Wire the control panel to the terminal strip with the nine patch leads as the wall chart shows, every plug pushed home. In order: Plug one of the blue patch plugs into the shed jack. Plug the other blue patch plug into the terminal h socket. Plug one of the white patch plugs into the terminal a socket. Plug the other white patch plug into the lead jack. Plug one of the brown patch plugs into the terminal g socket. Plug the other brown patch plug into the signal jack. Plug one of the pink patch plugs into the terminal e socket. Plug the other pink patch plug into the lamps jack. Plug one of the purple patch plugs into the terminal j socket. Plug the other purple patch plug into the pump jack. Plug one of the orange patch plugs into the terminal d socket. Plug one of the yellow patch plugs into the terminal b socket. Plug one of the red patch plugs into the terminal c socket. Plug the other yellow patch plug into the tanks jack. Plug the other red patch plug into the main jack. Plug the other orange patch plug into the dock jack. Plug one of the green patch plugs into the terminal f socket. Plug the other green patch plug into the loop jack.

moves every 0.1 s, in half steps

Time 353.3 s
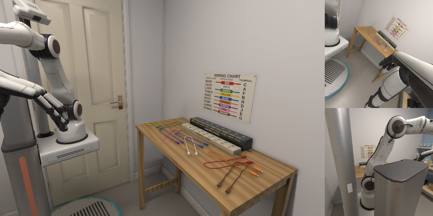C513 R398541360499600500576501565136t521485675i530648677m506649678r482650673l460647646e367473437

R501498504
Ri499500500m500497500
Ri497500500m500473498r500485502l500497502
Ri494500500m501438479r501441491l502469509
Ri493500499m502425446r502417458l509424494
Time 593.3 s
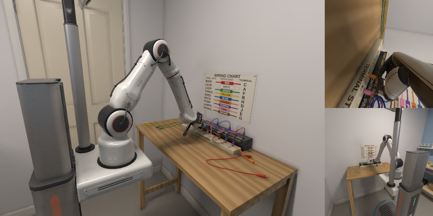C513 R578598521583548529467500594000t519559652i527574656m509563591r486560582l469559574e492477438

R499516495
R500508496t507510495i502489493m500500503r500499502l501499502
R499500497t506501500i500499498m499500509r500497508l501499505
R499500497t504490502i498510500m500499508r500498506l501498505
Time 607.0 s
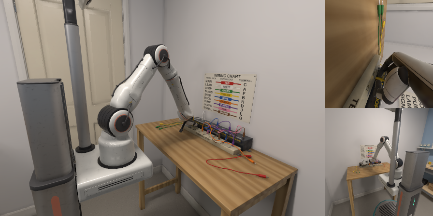C513 R564603544572555543449500586005t523547655i525583657m509564589r486561580l468560572e492481447

R501496498t500502500
R501492498i499502501
R503486499
R504470500
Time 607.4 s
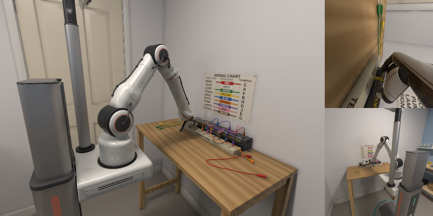C513 R564601544572555543449500586004t523549655i525584657m509564590r486561581l468560573e491480446

R506460501i500502500
R504470500m500499505r500498503l500499502
Rt501500500i500500499m500499508r500497505l502496505
R499500497m500500508r500495506l501498504
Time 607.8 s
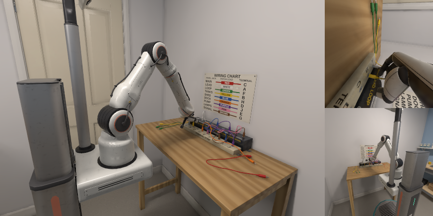C513 R565596545572555543449500586004t523549655i525585657m509563595r486559584l468558576e489478444

Rt501503500i500496500m500499511r500498510l502498509
Rt501505500i501495500
Ri501495500
Rt500504500i501494500
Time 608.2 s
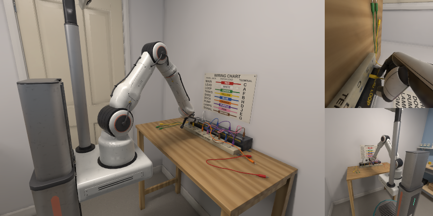C513 R565596544572555542449500586000t524553655i526581657m509562605r486557593l470556584e489478444

Rt500503500i500495500
Rt500503500i500494500
Rt501503498i501495497
Rt502512493i503487492m500500496r500501497l500500497
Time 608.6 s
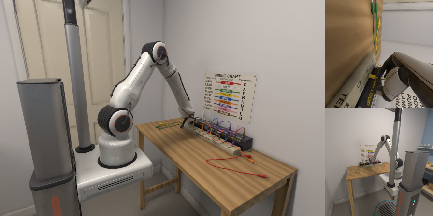C513 R565596544572555543449500586000t524554655i526577658m509562605r486557594l470556584e489478444

Rt503520488i504480487m500499495r500500496
Rt503522488i504479487m500500495r500500496l501501496
Rm500500495r500500496l501501496
R499500497m500500495r500500496
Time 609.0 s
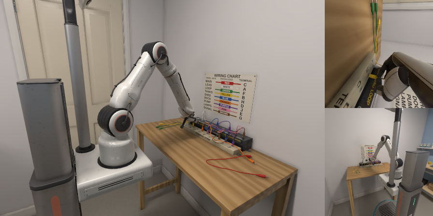C513 R565596544572555542449500586000t525556654i527575656m509562599r486557589l470557580e489478444

R499502497m500500496r500501496l500501497
R499506497m500500496r500501496l500501497
R498512496m500500496r500501496l500501497
R496516495m500500496r500501496l500501497
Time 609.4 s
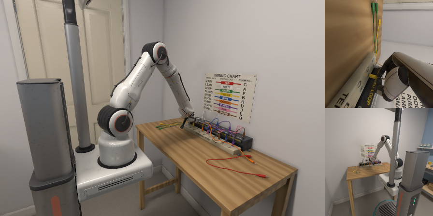C513 R565596544572554543449500586000t524556654i527575656m510562593r486558583l470558575e490478445

R494518494
R496520495m500502498r499502498l500501498
R499520495
R504516498
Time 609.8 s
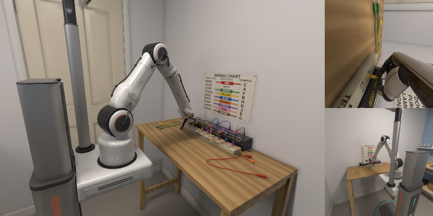C513 R565598544572554543449500586000t523556654i527575656m510563590r486560580l469559573e490479445

R504516498m500501499r500502499
R502518497
R500518496
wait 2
R499508497t505519490i504482489m500499501r500499500l500500501
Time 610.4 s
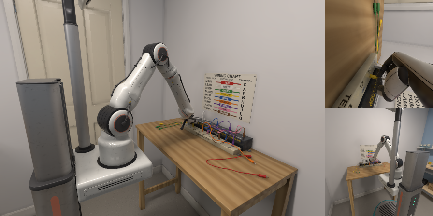C513 R565598544572554543449500586000t522556654i527575656m510564589r486561580l469559572e491479446

R498500499500500500500t504510495i502491494m499500503r500500504l501498505
R498498499t502496499i499506499m499500508r500495508l502497510
Rt502492501i499510501m500499509r500498507l501498506
Rt502492501i499511501m500499507
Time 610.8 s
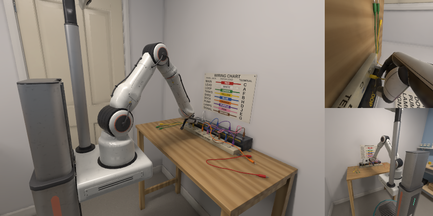C513 R565598545572555543449500586001t524551654i526582656m509563598r486558588l470556581e490479445

Rt501494501i499506501m500500504r500500503l500500503
Rt500498500i500501500m500500503r500500503l500500502
R499496497m500500503r500500503l500500502
R496496495t500501500m500500503r500500503l501499502
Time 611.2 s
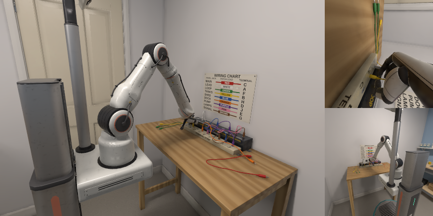C513 R565598545572554543449500586005t525547654i526585656m509562602r486558591l469556583e490479445

R492494493m500500503
R486492492r500499502
R481488489t499498500i499502500m500499502
R477482479
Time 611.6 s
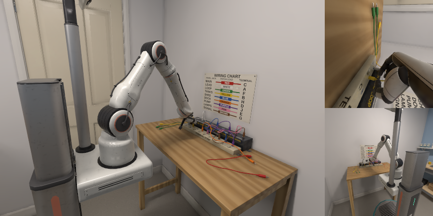C513 R561596543572554543449500586006t524547654i525587656m509562605r486557594l470555585e488477444

R476472469502502501500t500499500
R490468447505514508500
R507468427509526512500
R519472414515536518500
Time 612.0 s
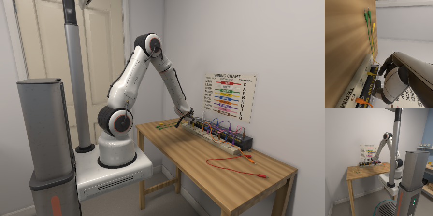C513 R560590530574557537461492592007t524546654i525587657m509562605r486557594l470555585e482471437

R526478410519544523500
R528482414522550525500
R529484421523550523500
R528486426524550522500
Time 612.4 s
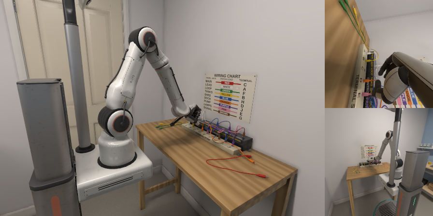C513 R566587512572566522497471596007t524546654i525587657m509562605r486557594l470555585e478467429

R527486428524550522500
R525488431525550520500
R525488431526550518500
R523490435527550516500
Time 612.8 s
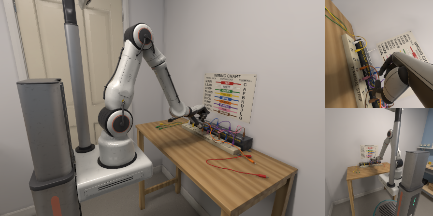C513 R571585497567574511536455582007t524546654i525587657m509562605r486557594l470555585e474465425

R522492436528550515500
R522494436527550514500
R522496436527550514500
R523496439528550512500
